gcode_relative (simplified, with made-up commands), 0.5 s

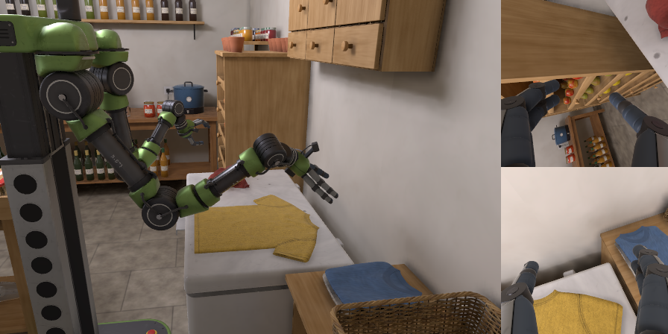R 775 -216 1078, 79 -12 -60, -21 -97 -8, 126, tips 0 -75 146, 12 74 147, -12 74 147. L 417 573 1055, 70 60 -39, -32 -22 -92, 69, tips 0 44 146, 12 -43 147, -12 -43 147. Base. Camera 389 -1193 1484, 14 94 -32, 99 -15 1

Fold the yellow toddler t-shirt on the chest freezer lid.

T1 G91 G1 X-28.1 Y-26.4 Z-52.9 A-0.6 B21.4 C7.3 S126.1
T2 G91 G1 X-0.3 Y0.4 Z-0.1 A0.0 B0.0 C0.0 S69.9
